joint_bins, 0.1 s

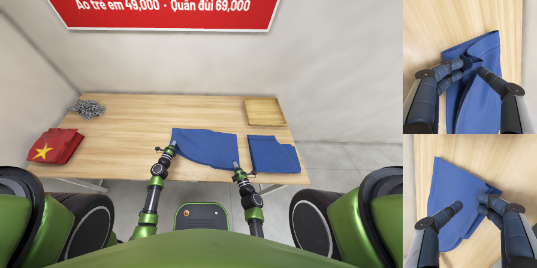R joints 8 -42 115 118 -24 42, 377 -208 852, 73 -1 -69, -64 -37 -67, 23, tips 0 -21 145, 12 19 146, -12 19 146. L joints -1 -22 104 95 -14 67, 516 186 848, 72 -1 -69, 63 -40 67, 23, tips 0 21 145, 12 -20 146, -12 -20 147. Torso joints 657. Base. Head 0 57. Camera 100 0 1650, 54 0 -84, 0 -100 0

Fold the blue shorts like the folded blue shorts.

128 128 128 129 128 127 55 128 129 128 128 128 128 128 128 128 128 128 128 128 128 128 55 128 127 127 128 128 128 128 128 128 128 128 128 128 128 128
